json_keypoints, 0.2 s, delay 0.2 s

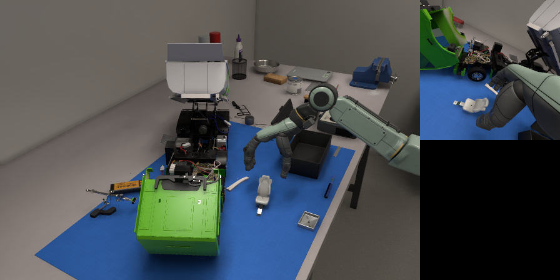R 562 -383 100, 16 20 -97, 76 -65 0, 87, tips 20 5 149, 27 111 150, 5 110 150, -16 112 145. Camera 939 462 720, -21 -84 -49, -97 25 -2
{"arm": {"points": [542.1, -407.0, 216.3, 521.1, -348.7, 100.6, 602.3, -417.9, 100.1], "thumb": [19.7, 4.6, 148.7], "index": [26.8, 111.0, 150.0], "middle": [5.1, 109.8, 149.8], "ring": [-16.0, 111.7, 145.4]}}

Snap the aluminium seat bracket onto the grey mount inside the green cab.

{"arm": {"points": [545.8, -400.3, 188.1, 535.2, -350.7, 72.4, 595.5, -402.0, 72.0], "thumb": [19.7, 19.1, 148.8], "index": [26.7, 97.1, 149.9], "middle": [5.1, 96.6, 149.9], "ring": [-16.0, 93.5, 145.4]}}
